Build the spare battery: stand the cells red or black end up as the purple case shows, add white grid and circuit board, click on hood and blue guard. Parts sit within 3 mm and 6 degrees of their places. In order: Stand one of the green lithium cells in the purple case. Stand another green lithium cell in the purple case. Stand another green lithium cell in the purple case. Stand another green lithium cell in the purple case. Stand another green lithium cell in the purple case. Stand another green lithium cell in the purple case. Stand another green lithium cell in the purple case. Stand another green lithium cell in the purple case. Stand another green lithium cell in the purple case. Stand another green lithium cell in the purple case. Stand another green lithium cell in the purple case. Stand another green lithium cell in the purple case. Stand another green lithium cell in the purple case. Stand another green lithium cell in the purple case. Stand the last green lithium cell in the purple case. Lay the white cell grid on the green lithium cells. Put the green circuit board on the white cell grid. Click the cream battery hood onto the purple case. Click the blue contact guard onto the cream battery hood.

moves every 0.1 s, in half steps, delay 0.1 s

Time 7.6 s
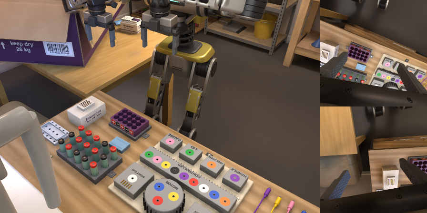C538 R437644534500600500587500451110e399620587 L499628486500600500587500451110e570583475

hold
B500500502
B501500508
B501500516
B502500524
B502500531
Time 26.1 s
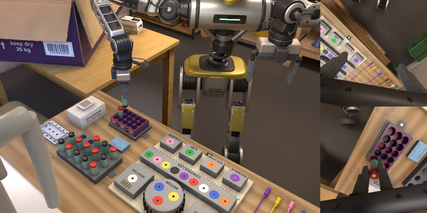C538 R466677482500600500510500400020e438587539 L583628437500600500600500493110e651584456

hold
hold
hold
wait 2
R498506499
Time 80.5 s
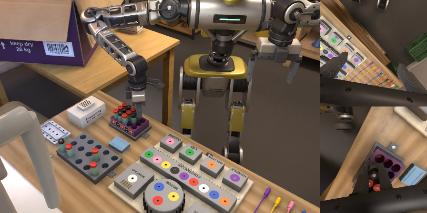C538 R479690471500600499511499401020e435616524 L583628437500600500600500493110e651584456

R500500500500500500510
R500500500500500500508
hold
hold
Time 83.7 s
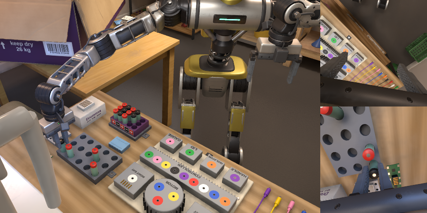C538 R415691430500600500437500422020e445629495 L583628437500600500600500493110e651584456

R500468500500502500500
R502438501500508500500
R506412502500516500500
R515406506500524500500
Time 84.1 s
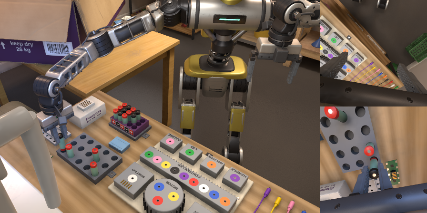C538 R415683430500600500434500425020e444627496 L583628437500600500600500493110e651584456

R538420518500528500500
R565444533500528500500
R582470543501528498500
R591490547501528498500
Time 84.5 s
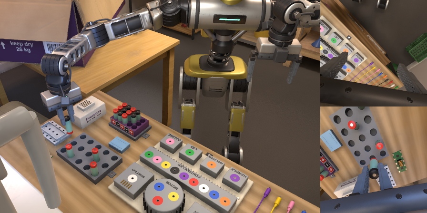C538 R425667435499600500421499439020e440622504 L583628437500600500600500493110e651584456

R596500546501528498500
R596502546501528498500
R594502546501530498500
R593502548501530498500
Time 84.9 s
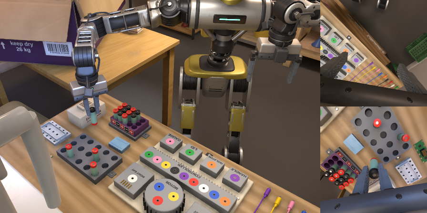C538 R445667445499600500410499457020e436619515 L583628437500600500600500493110e651584456

R594502546501528498500
R594508546499528497500
R582528543501528498500
R567548538501526498500
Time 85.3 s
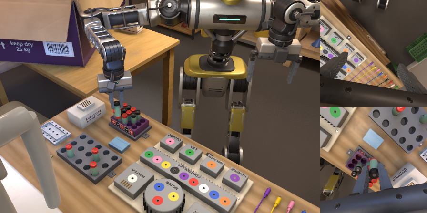C538 R464668455499600500403499477020e435616520 L583628437500600500600500493110e651584456

R538558523501520498500
R515556512501512498500
R502534505
R499512502
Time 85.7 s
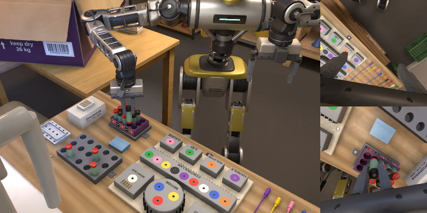C538 R471679460500600501401500489020e435617521 L583628437500600500600500493110e651584456

hold
hold
R499506502499500502500
R499514502499500504500
R499528502
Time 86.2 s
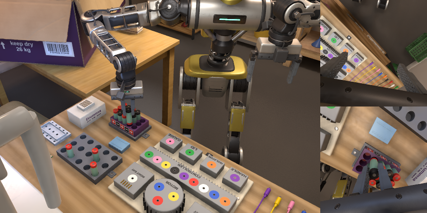C538 R471680460500600500401500489020e435618522 L583628437500600500600500493110e651584456

R500540500
R500542500
R500534500
R500518500
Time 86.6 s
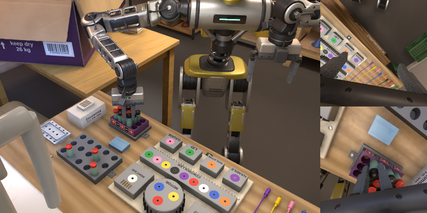C538 R471688460499600500401499489020e435620521 L583628437500600500600500493110e651584456

hold
hold
R500500500500500500510
R500500500500500500508
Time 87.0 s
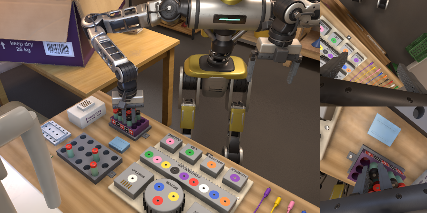C538 R471690460499600500401499489020e436621521 L583628437500600500600500493110e651584456

hold
hold
R500496500
R499468497500496500500
R495442492500488500506
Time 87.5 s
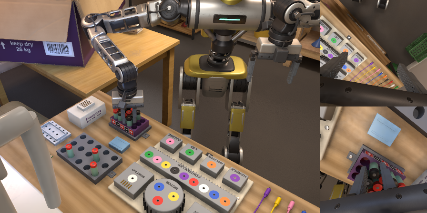C538 R471690460499600500401499489028e436621521 L583628437500600500600500493110e651584456

R480442467498476499500
R464458442500468500500
R454480423500464500500
R453494419501462498500
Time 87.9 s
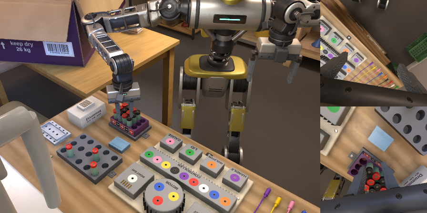C538 R467679453499600499403499474034e436621518 L583628437500600500600500493110e651584456

R453500421500462500500e520526441
R451502420500462500500
R452504418499462502500
R453510421499462502500
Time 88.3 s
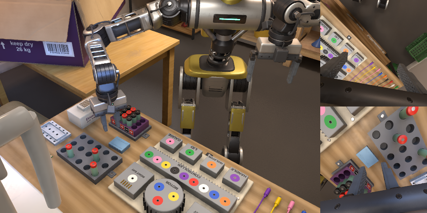C538 R456678436500600500414500449034e440627506 L583628437500600500600500493110e651583456

R456526428499462502500
R463544439500462500500
R477558464499472502500
R490558486499484502500
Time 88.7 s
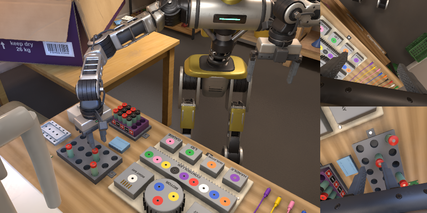C538 R448683421501600501432501427034e447630493 L583628437500600500600500493110e651583456

R498538499
hold
hold
hold
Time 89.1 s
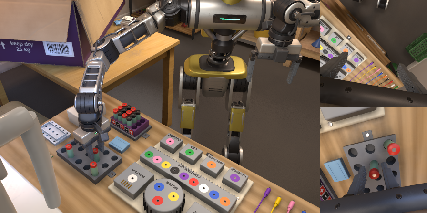C538 R447691419500600501437501422034e449633491 L583628437500600500600500493110e651583456

R498502499500500500481
hold
R500500500
hold
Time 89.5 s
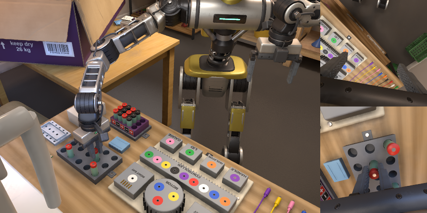C538 R446691419500600500437500422020e449633491 L583628437500600500600500493110e651583456

R500482500500500500494
R500452500
R501422503
R508404507
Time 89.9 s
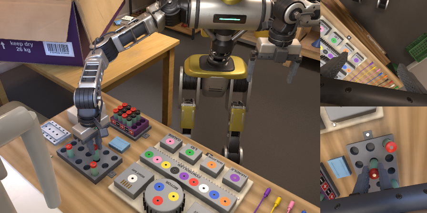C538 R446685419500600500437500422020e448631491 L583628437500600500600500493110e651583456

R521410523
R540432547
R556460568
R565484578
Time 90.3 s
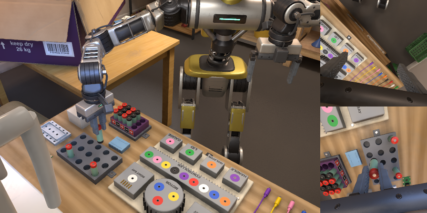C538 R452668426500600500437500422020e444625495 L583628437500600500600500493110e651583456

R570498582
R572500582
R572502582
R570504582
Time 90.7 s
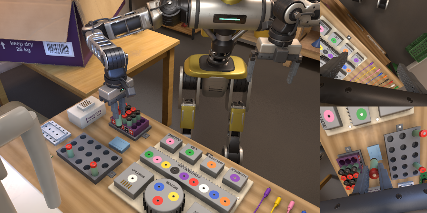C538 R467667443499600500437499422020e439623507 L583628437500600500600500493110e651583456

R565516578
R557536570
R538554553
R516560527
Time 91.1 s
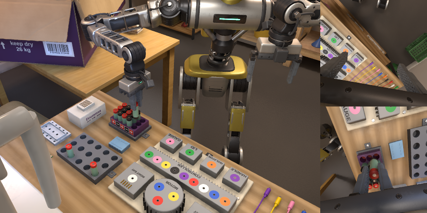C538 R480672459500600500437500422020e436620515 L583628437500600500600500493110e651583456

R501548509
R497524501
hold
hold
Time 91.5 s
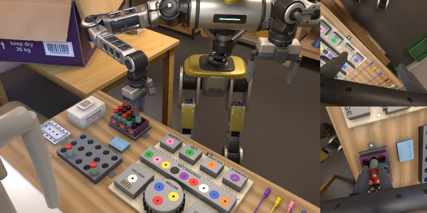C538 R480680461500600500437500422020e436621517 L583628437500600500600500493110e651583456

R499506502
R499514502497500501500
R499528502
R502538501
R500540500
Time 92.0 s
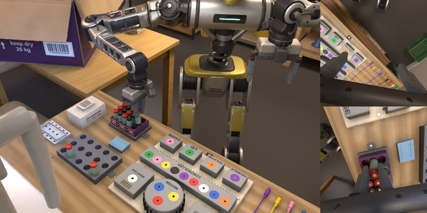C538 R480683461499600499437499422020e436621518 L583628437500600500600500493110e651583456

R500534500
R500520500
hold
R500500500
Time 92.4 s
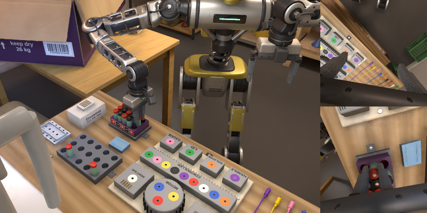C538 R480690461499600499437499422020e437624518 L583628437500600500600500493110e651583456

hold
R500500500500500500510
R500500500500500500508
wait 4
R500494500
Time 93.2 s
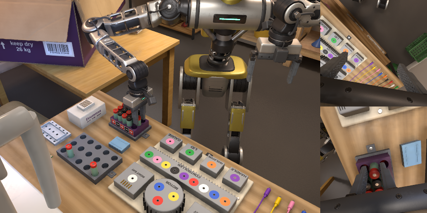C538 R480690461499600499437499422028e437624518 L583628437500600500600500493110e651583456

R499468497
R493442489500500500506
R477442459
R460458430
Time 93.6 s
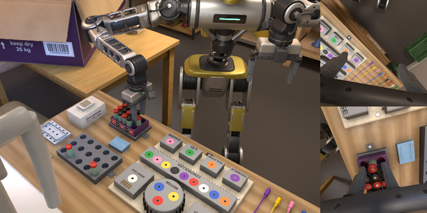C538 R479682459499600499437499422034e436622518 L583628437500600500600500493110e651583456

R451480413
R447496408
R447502408500500500500
R447502408
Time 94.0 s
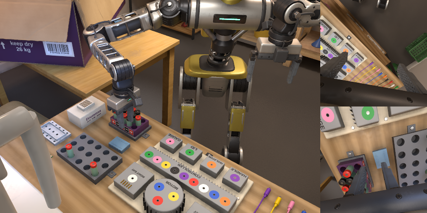C538 R469678441500600500437500422034e439626509 L583628437500600500600500493110e651583456

R446502405
R446504405
R446504405
R447508408499500502500
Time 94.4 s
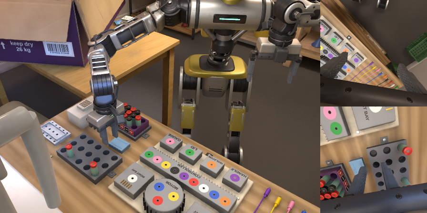C538 R457678421501600500437501422034e446630494 L583628437500600500600500493110e651583456

R453524419
R460544430
R474554456
R487556482
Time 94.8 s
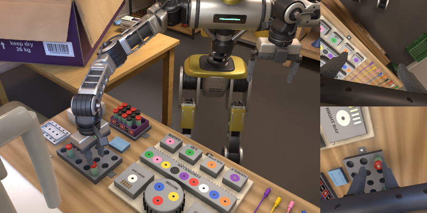C538 R449685405501600501437501422034e458629478 L583628437500600500600500493110e651583456

R495542496
hold
hold
hold
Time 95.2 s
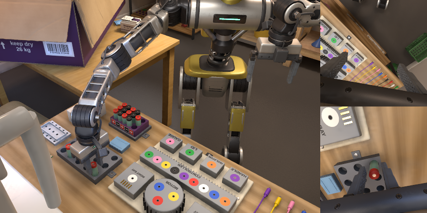C538 R448691404500600500437500422034e462630474 L583628437500600500600500493110e651583456

R499500502500500500481
hold
hold
hold
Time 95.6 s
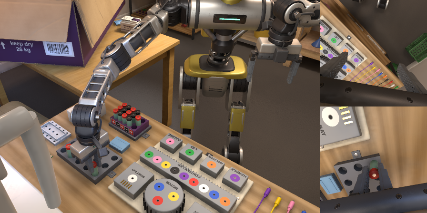C538 R448691404500600500437500422020e462630475 L583628437500600500600500493110e651583456

R498498499
R498472499500496500494
R500436500500492500500
R505406508500484500500
R513396518500478500500
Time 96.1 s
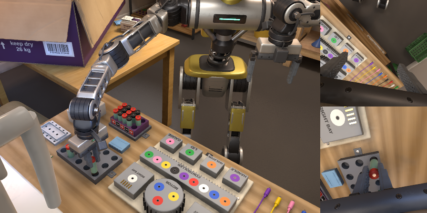C538 R448682404500600500440500420020e460628475 L583628437500600500600500493110e651583456

R527418542500474500500
R543450569500474500500
R552478590503472499500
R558492596503472499500
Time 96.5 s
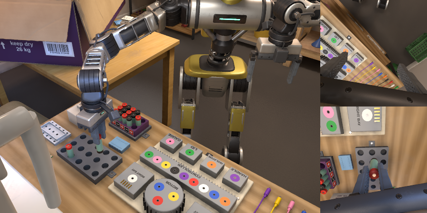C538 R454667415499600499457499410020e451625484 L583628437500600500600500493110e651583456

R561500600503472499500
R561500600501474498500
R561500600501474498500
R561502600503472499500
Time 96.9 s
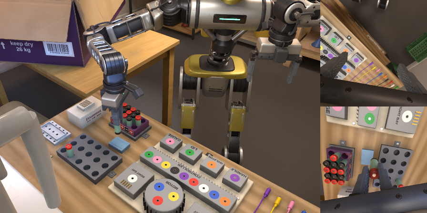C538 R467667436499600499476499403020e441624500 L583628437500600500600500493110e651583456

R562502598503472499500
R562502598501472498500
R557516594501472498500
R551536587501474498500
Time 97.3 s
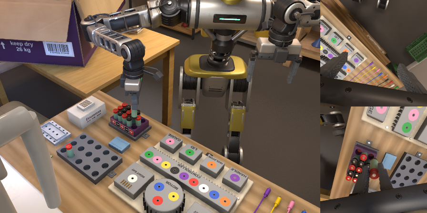C538 R479667457499600499497499400020e437620513 L583628437500600500600500493110e651583456

R531554559503478499500
R510562525503486499500
R499548504501494498500
R498522499
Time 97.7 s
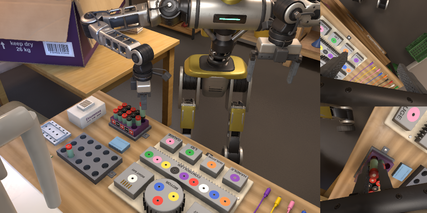C538 R485678467500600501510501401020e435618519 L583628437500600500600500493110e651583456

hold
R500500500500500500500
hold
R500504500
R498510499
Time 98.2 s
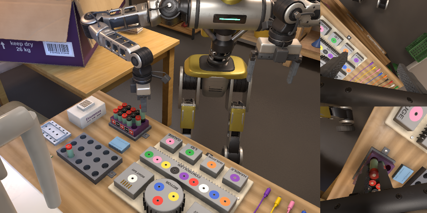C538 R484680467500600500510500401020e435619519 L583628437500600500600500493110e651583456

R498524499
R498536499
R500540500
R500536500
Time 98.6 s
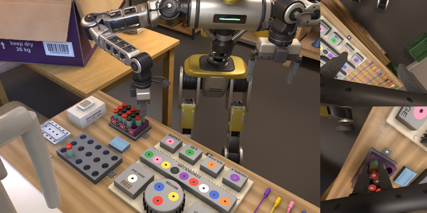C538 R484686467500600500510500401020e436620519 L583628437500600500600500493110e651583456

R500524500
R500510500
hold
hold
